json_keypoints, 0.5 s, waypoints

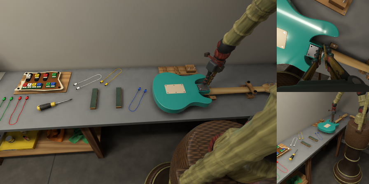R 549 -147 102, 0 0 -100, 45 -89 -1, 7. Base. Camera -89 362 832, 62 -7 -78, -7 -100 3
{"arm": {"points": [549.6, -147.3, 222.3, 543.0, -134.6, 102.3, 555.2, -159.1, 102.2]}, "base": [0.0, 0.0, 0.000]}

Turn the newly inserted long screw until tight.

{"arm": {"points": [550.3, -150.7, 223.5, 551.7, -132.1, 103.4, 548.4, -169.5, 103.5]}, "base": [0.2, -0.2, 0.000]}
